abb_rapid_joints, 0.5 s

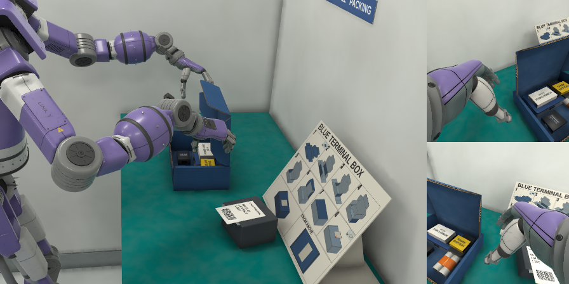R joints 41 49 -36 105 42 -50 51, 534 -185 1016, 19 42 -89, 98 -9 16, 72, tips 15 -2 125, 21 86 125, 4 84 125, -12 84 122. L joints 59 34 -30 58 81 -58 -16, 617 222 1013, 1 -46 -89, -94 30 -17, 71, tips 15 2 125, 21 -83 126, 4 -83 125, -12 -83 121. Torso joints 530. Base. Camera 97 -1344 1646, 32 84 -45, 94 -33 6
T_ROB_R: MoveAbsJ [41.2,48.9,-36.3,104.7,42.2,-50.0,51.4], vmax, fine, tool0;
T_ROB_R: g_MoveTo 72.3;
T_ROB_R: Set_thumb [15.2,-2.3,124.6];
T_ROB_R: Set_index [20.9,85.9,125.3];
T_ROB_R: Set_middle [4.2,84.1,125.5];
T_ROB_R: Set_ring [-12.1,83.9,121.5];
T_ROB_L: MoveAbsJ [59.1,33.5,-29.8,58.2,81.2,-58.2,-16.5], vmax, fine, tool0;
T_ROB_L: g_MoveTo 70.8;
T_ROB_L: Set_thumb [15.2,2.4,124.5];
T_ROB_L: Set_index [21.2,-83.5,125.5];
T_ROB_L: Set_middle [3.8,-83.3,125.4];
T_ROB_L: Set_ring [-12.1,-83.1,121.2];
Set_torso [529.8];
Set_base [0.0,0.0,0.0];

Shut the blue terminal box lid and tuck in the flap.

T_ROB_R: MoveAbsJ [54.6,40.3,-43.4,93.1,42.0,-53.3,41.7], vmax, fine, tool0;
T_ROB_R: g_MoveTo 50.2;
T_ROB_R: Set_thumb [15.2,15.2,124.7];
T_ROB_R: Set_index [20.9,74.6,124.6];
T_ROB_R: Set_middle [4.2,77.8,124.5];
T_ROB_R: Set_ring [-12.1,80.9,121.5];
T_ROB_L: MoveAbsJ [67.7,25.4,-33.8,49.9,75.6,-56.8,-21.3], vmax, fine, tool0;
T_ROB_L: g_MoveTo 50.8;
T_ROB_L: Set_thumb [15.2,-16.1,124.6];
T_ROB_L: Set_index [21.2,-74.2,124.5];
T_ROB_L: Set_middle [3.9,-76.8,124.5];
T_ROB_L: Set_ring [-12.1,-80.7,121.2];
Set_base [0.2,0.1,0.0];
